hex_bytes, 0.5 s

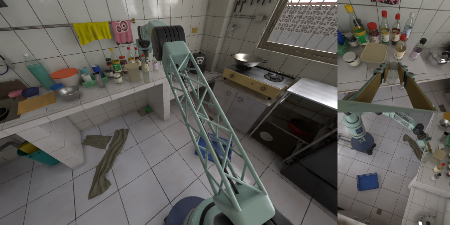R -253 401 1179, -24 74 62, 93 0 36, 32. Base. Head -4 44. Camera 1450, 0 69 72, 100 0 0

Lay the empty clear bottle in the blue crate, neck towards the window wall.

87CB2366E744960AEAE23800800800800800
